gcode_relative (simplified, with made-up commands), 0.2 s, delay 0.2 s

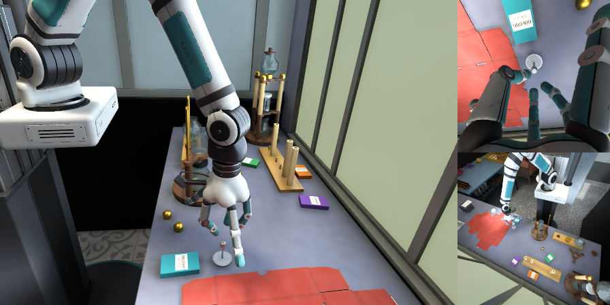R 452 -270 110, 0 1 -100, 92 38 0, 27, tips 0 -21 147, 112 -37 130, 13 17 147, -12 17 146, -111 -36 131. Base. Camera 349 -737 531, 20 88 -43, 98 -20 4

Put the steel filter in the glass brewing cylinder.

G91 G1 X-0.3 Y1.2 Z0.1
